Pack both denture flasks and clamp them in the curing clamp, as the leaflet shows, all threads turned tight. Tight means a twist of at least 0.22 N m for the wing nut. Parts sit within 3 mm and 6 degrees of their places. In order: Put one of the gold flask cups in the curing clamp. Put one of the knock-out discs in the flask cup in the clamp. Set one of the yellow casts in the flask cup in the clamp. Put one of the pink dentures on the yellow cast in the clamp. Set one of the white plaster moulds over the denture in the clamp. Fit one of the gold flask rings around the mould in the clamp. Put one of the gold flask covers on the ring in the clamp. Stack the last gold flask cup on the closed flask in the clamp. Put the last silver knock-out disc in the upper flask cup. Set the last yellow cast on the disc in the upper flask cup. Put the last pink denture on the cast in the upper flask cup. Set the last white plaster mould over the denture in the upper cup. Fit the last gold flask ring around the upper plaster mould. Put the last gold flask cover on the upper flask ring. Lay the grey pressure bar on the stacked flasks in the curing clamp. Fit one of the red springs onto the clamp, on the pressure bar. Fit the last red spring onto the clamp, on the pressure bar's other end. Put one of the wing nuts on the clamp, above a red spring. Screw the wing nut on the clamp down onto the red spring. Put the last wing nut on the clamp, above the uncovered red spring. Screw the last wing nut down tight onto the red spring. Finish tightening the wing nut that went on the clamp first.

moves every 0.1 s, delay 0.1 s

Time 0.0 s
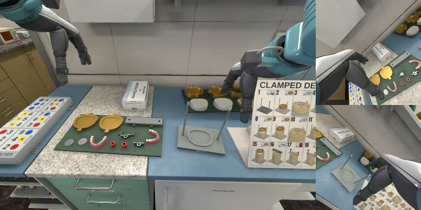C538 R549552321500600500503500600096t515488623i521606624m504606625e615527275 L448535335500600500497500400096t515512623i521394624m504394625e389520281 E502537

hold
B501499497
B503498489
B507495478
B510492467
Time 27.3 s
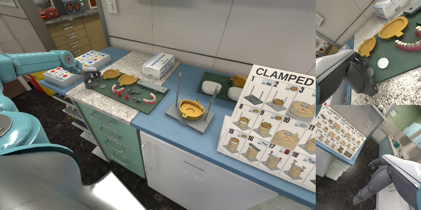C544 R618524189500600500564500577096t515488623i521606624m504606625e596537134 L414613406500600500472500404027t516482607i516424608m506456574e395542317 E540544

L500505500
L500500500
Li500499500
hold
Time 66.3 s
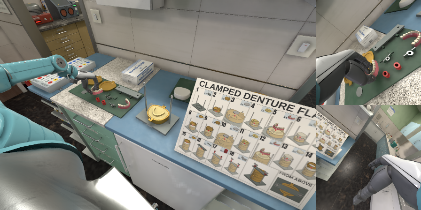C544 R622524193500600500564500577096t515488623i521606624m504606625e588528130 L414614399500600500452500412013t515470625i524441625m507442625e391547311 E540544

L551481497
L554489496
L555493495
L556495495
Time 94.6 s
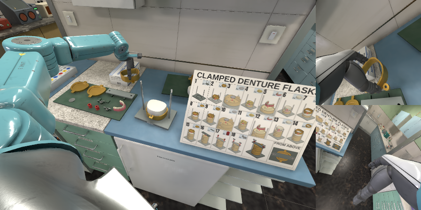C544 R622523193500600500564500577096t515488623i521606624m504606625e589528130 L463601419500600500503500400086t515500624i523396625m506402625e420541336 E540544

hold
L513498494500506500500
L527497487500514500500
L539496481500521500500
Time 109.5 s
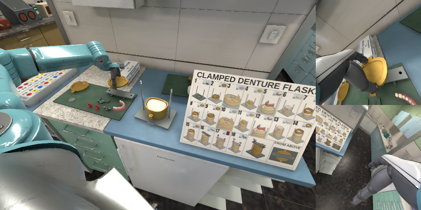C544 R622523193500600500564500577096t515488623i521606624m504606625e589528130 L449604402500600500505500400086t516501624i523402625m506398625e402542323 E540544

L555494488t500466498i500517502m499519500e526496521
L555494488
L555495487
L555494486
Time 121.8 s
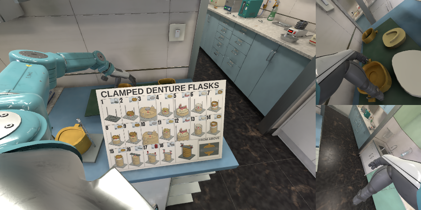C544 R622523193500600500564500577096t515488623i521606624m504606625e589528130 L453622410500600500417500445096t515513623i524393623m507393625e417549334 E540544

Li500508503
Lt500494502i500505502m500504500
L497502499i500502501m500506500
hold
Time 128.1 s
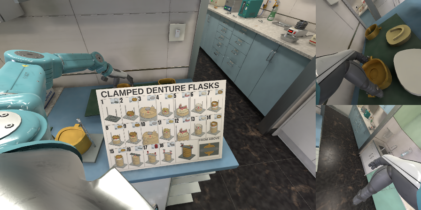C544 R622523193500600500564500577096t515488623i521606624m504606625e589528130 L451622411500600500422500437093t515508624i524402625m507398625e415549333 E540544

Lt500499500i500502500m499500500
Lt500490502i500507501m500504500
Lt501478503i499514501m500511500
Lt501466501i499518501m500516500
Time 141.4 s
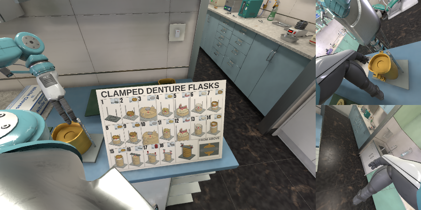C544 R622523193500600500564500577096t515488623i521606624m504606625e589528130 L416591338500600499426501567096t515512623i524394624m507394626e382534291 E540544

L490511536501470500500
L491512536501472500500
L491514533500474501500
L493513525500481501500
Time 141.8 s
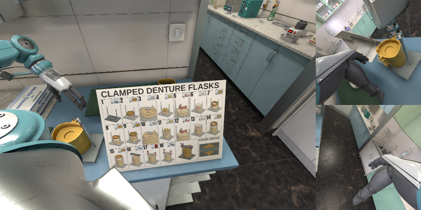C544 R622523193500600500564500577096t515488623i521606624m504606625e589528130 L412596353501600499404501529096t515512623i524394624m507394626e384535296 E540544

L495511515501488500500
L498507507501494500500
hold
hold
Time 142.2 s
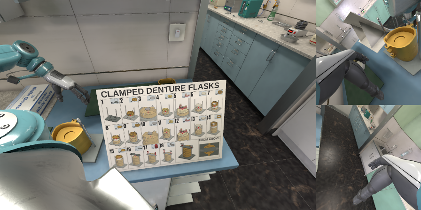C544 R622523193500600500564500577096t515488623i521606624m504606625e589528130 L409600361501600499400501508096t515512623i524394624m507394626e385537299 E540544

hold
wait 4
B500500502
B498501510
B496501522
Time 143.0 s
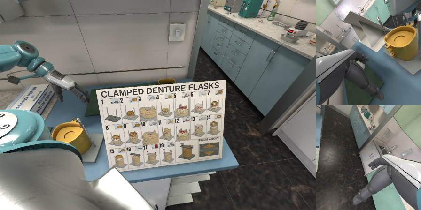C544 R622523193500600500564500577096t515488623i521606624m504606625e589528130 L409601361501600499400501508096t515512623i524394624m507394626e385537299 E540544

B494502535
B493502547
L500500500 B491503557
B489503564
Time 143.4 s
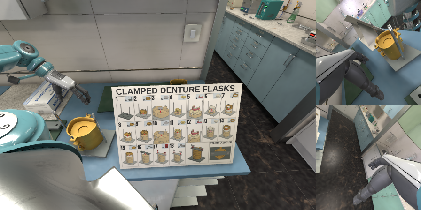C544 R622523193500600500564500577096t515488623i521606624m504606625e589528130 L409601361501600499400501508096t515512623i524394624m507394626e385537299 E540544

B488504570
B488504574
B488503575
B488503573
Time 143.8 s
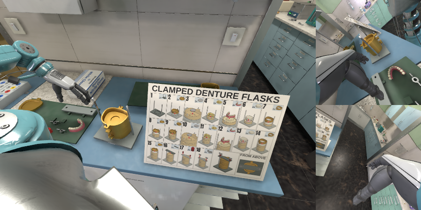C544 R622523193500600500564500577096t515488623i521606624m504606625e591528133 L409600361501600500400501508096t515512623i524394624m507394626e382537295 E540544

B489503570
B490503564
B491503555
B492503545
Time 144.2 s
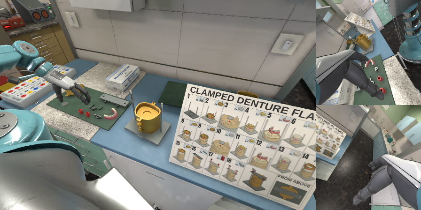C544 R622523193500600500564500577096t515488623i521606624m504606625e589528130 L410601361501600500400501508096t515512623i524394624m507394626e385537299 E540544

B494502534
B497501521
hold
hold
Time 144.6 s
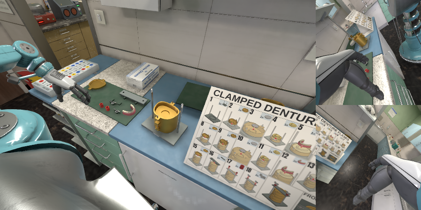C544 R622523193500600500564500577096t515488623i521606624m504606625e589528130 L410601361501600500400501508096t515512623i524394624m507394626e385537299 E540544

hold
hold
hold
hold
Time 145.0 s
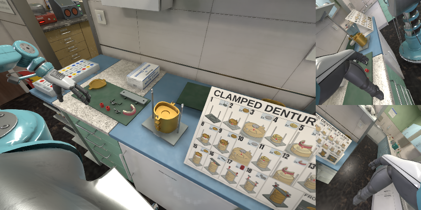C544 R622523193500600500564500577096t515488623i521606624m504606625e589528130 L410600361501600500400501508096t515512623i524394624m507394626e385537299 E540544

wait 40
Li498500500m499510500
Li495500500m498539491
Li493500500m499557468
Li493501500m501547452
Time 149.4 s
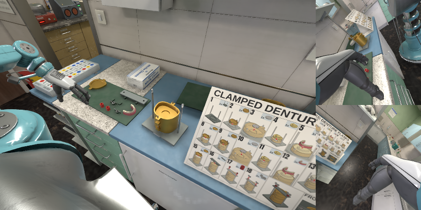C544 R622523193500600500564500577096t515488623i521606624m504606625e589528130 L410600361501600499400501508096t515512623i522394624m505410625e385537299 E540544

Li496501500m502522461
hold
Lm500501494
hold
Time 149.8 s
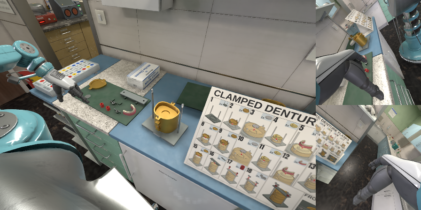C544 R622523193500600500564500577096t515488623i521606624m504606625e589528130 L410600361501600499400501508072t515512623i515395624m506456577e385537299 E540544

L500496501500499500500t500496501i500504501
L499483503500496500500t500491502i500509502m500500499
L498470507500493500500t500488501i500511501
L497461515500490500500t500488500i500513496
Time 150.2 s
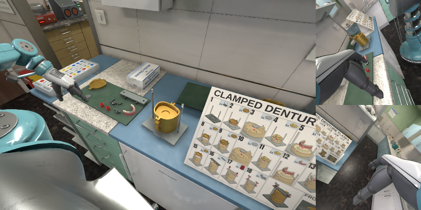C544 R622523193500600500564500577096t515488623i521606624m504606625e589528130 L409598361501600500400501506065t515508624i515399625m506457575e384536298 E540544

L495459524500487500500t500490495i500511492
L493462532500485500500t500490489i500511485
L491466538500485500500t501488483i501510486
L490470542500484501500t500492488i500504493
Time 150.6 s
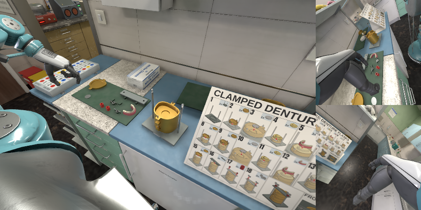C544 R622523193500600500564500577096t515488623i521606624m504606625e589528130 L407581371501600500401501488041t515493620i515417617m506456574e386534302 E540544

L490476543500484501500t500495492i500503496
L490485543501484500500t499499500i500501500
L490496542501485500500t500500499i500500499
L493515534500484501500t500497499i500502499
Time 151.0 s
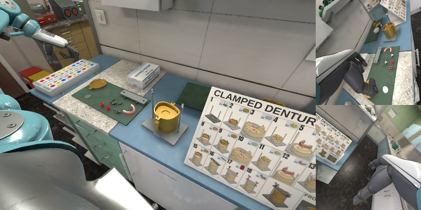C544 R622523193500600500564500577096t515488623i521606624m504606625e589528130 L403571386501600500405501468030t516484608i516423608m506456574e396537317 E540544

L496534526500483501500t501492497i501506497m500500497
L495545516501483502500t500500499i500501500m500500501
L496550507501483501500t500502500m500500501
L498553501500483501500
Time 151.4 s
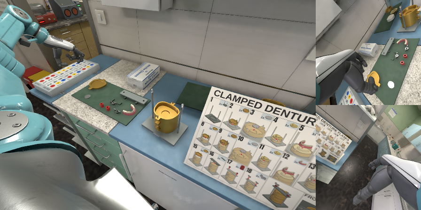C544 R622523193500600500564500577096t515488623i521606624m504606625e589528130 L401582400501600500417500444023t516480606i517427606m506456573e401540323 E540544

L499554500500484500500t500501500
L500554499501484500500i500499500
L499553499501485500500
L498549499500487501500
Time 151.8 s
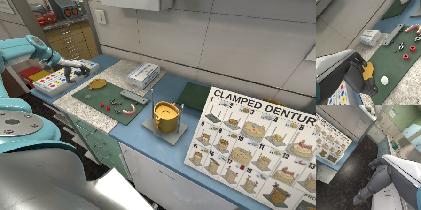C544 R622523193500600500564500577096t515488623i521606624m504606625e589528130 L401604400500600500433500426028t516483607i516424608m506456574e396539318 E540544

L500544500500489501500
L501534500500493500500
L500522499500496500500
L500511499
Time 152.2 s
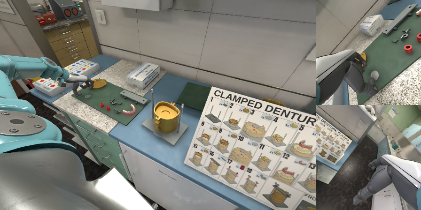C544 R622523193500600500564500577096t515488623i521606624m504606625e589528130 L400622400500600500445500416028t516483607i516423608m506456574e398543320 E540544

hold
hold
L500500501
hold
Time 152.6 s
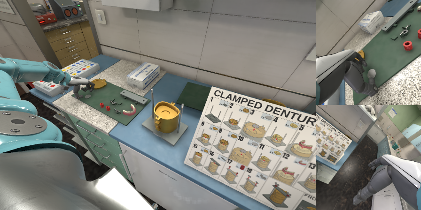C544 R622523193500600500564500577096t515488623i521606624m504606625e589528130 L400625400500600500447500415028t516483607i516423608m506456574e398544320 E540544

L500500500
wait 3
L500502501
L501504502
L501506502
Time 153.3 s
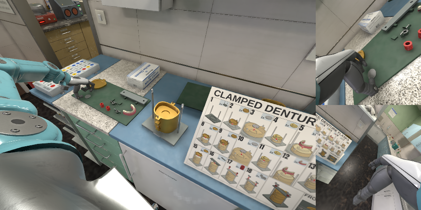C544 R622523193500600500564500577096t515488623i521606624m504606625e589528130 L400626400500600500447500416028t516483607i516423608m506456574e399544321 E540544

L500505501
L500504500
hold
hold
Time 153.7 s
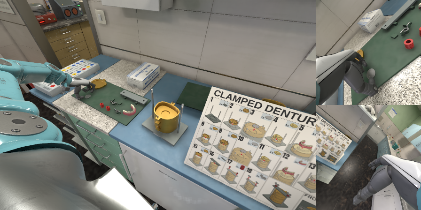C544 R622523193500600500564500577096t515488623i521606624m504606625e589528130 L401628401500600500446500416028t516483607i516423608m506456574e400546322 E540544

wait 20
Le501501501
Le501501501
Le501501501
Le501501501
Le491523487
Le490529484
Le489535482
Le489541479
Le489548477
Le489552475
L499502499e489554475
L499504499e489555475
L499507499
L499509499e491557476
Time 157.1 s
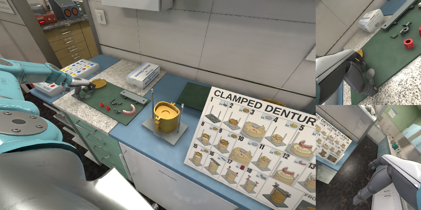C544 R622523193500600500564500577096t515488623i521606624m504606625e589528130 L401628401500600500446500416028t516483607i516423608m506456574e400546322 E540544

L500507499e490556475
L499505500e490556474
L500506499e491557475
L500508499e491558475
Le491558475
Le491558475
Le491559475
Le491559475
Le491559475
Le491559475
L500508499e491559475
L500500500500500500500
hold
L500497500500497500500
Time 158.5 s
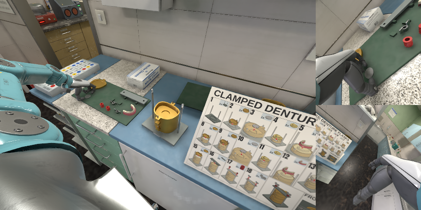C544 R622523193500600500564500577096t515488623i521606624m504606625e589528130 L400629401499600499447499415028t516483607i516423608m506456574e400547322 E540544

L500494500500492500500
L500496500500488500500
L500500500500487500500
L500502500500487500500
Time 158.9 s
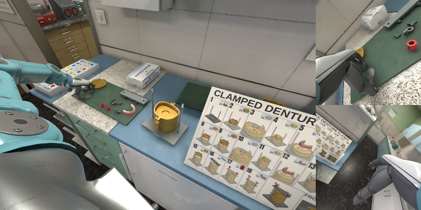C544 R622523193500600500564500577096t515488623i521606624m504606625e589528130 L400628401499600499455499410028t516483607i516423608m506456574e399544320 E540544

L500502500500487500500
L500502500501489500500
L500504500501493500500
L500504500500496500500
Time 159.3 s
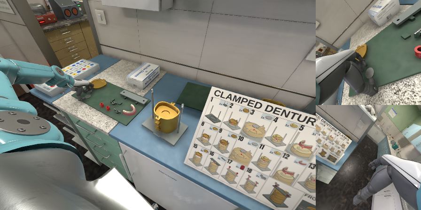C544 R622523193500600500564500577096t515488623i521606624m504606625e589528130 L400629401499600499472499404028t516483607i516423608m506456574e397541319 E540544

L500505500
L500505500
L500505500
L500500500
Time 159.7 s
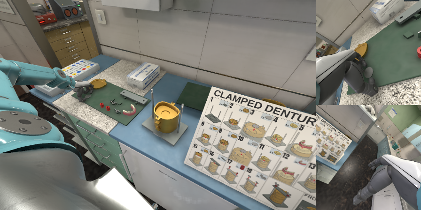C544 R622523193500600500564500577096t515488623i521606624m504606625e589528130 L400630401500600500476500403028t516483607i516424607m506456574e397542319 E540544

hold
hold
hold
hold
hold
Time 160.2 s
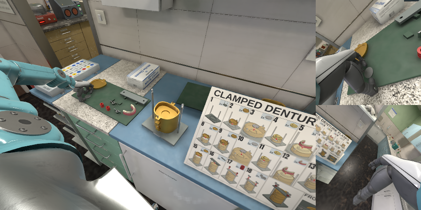C544 R622523193500600500564500577096t515488623i521606624m504606625e589528130 L400630401499600500476499403028t516483606i516423608m506456574e397542319 E540544

L501500500t500496500i500504500
L501500499t500495500i500505500
L501500499i501505500
Lt501497500i501505500
Li501505500
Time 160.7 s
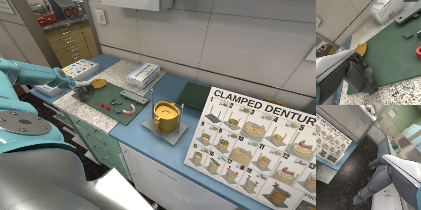C544 R622523193500600500564500577096t515488623i521606624m504606625e589528130 L401630400499600499476499403022t516479606i517427607m506456574e397542319 E540544

Li500505500
Lt499504500i500505500
Lt499504500i500505500
Li501505500
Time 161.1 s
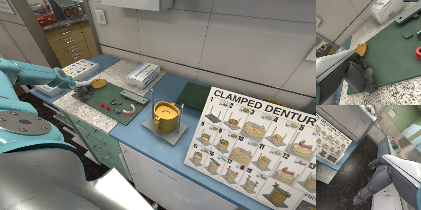C544 R622523193500600500564500577096t515488623i521606624m504606625e589528130 L401630400499600499476499403018t517478607i517434608m506456574e397542319 E540544

Li501505500
Li500505500
Lt500499500i500501500
Lt500496499i500502498m500500498
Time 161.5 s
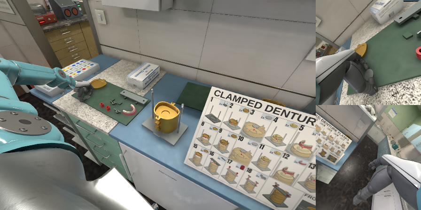C544 R622523193500600500564500577096t515488623i521606624m504606625e589528130 L401630400499600499476499403019t516481607i518439608m506456574e397542319 E540544

L500499500m500500497
L500495500t501495499i501504498m500500497
L503489500m500500497
L510484499500502500500t500497499i501506498m500500497
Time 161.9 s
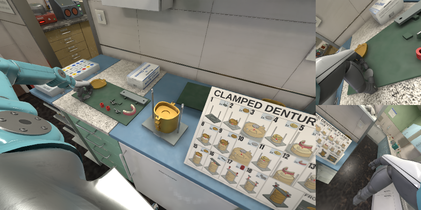C544 R622523193500600500564500577096t515488623i521606624m504606625e589528130 L401629400500600499476499403017t517479607i518437608m506456572e397541319 E540544

L519481497500504500500m500500497
L532481495500506500500
L543483493500508500500t499498498i501506497m500500497
L549485492500509500500
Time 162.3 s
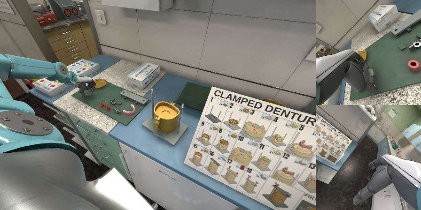C544 R622523193500600500564500577096t515488623i521606624m504606625e589528130 L409622399499600499471499404017t517478608i518436609m506456568e396536317 E540544

L551486492500510500500
L552486492500511499500m500499498
L553486493500512499500
L553486492499512500500
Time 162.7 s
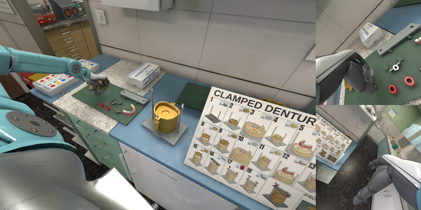C544 R622523193500600500564500577096t515488623i521606624m504606625e589528130 L430616396499600500457500410017t517478607i518436609m506456566e396532317 E540544

L552486492499512500500
L552486492500513500500
L552487492500513499500
L552486492500513499500
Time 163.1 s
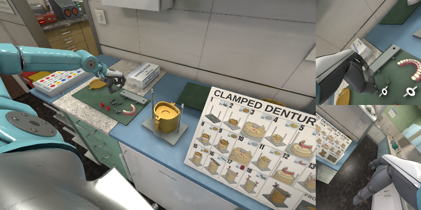C544 R622523193500600500564500577096t515488623i521606624m504606625e589528130 L452610392498600500442499419018t517478607i518436609m506455565e398536320 E540544

L552486492500513499500
L552486492500512500500
L552487492500512500500
L552487492500512500500
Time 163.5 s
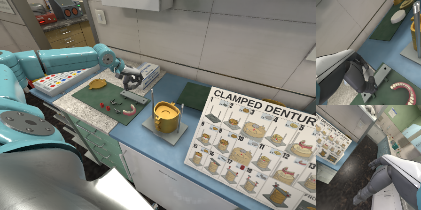C544 R622523193500600500564500577096t515488623i521606624m504606625e589528130 L474604389499600500428499431018t517478607i518436609m506455565e404546325 E540544

L552487492500512499500
L552486491500512499500
L551486489500511500500
L549486483500510500500t498498498
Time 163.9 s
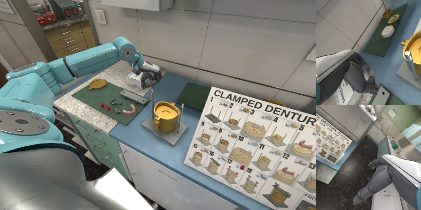C544 R622523193500600500564500577096t515488623i521606624m504606625e589528130 L493599386499600500418499443018t517478607i518436609m506455565e417558333 E540544

L542488474500509500500e526505510
L529490462500508500500e510500504
L514494452500506500500
L500499448
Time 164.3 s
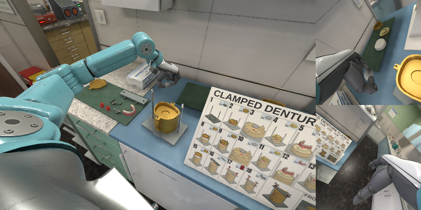C544 R622523193500600500564500577096t515488623i521606624m504606625e589528130 L513593374499600500410499457018t516479607i518436609m506455565e427561337 E540544

L491505450
L489514457
L491521467
L495521482
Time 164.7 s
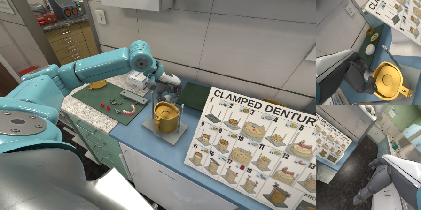C544 R622523193500600500564500577096t515488623i521606624m504606625e589528130 L512595354499600501409499459018t516479607i518436609m506455565e419560334 E540544

L498516493
L500509498
hold
hold
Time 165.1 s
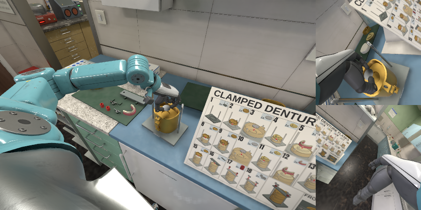C544 R622523193500600500564500577096t515488623i521606624m504606625e589528130 L510602349499600500409499459018t516479607i518436609m506455565e416560332 E540544

hold
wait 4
L499502499
L498503499
L499505499499501500500
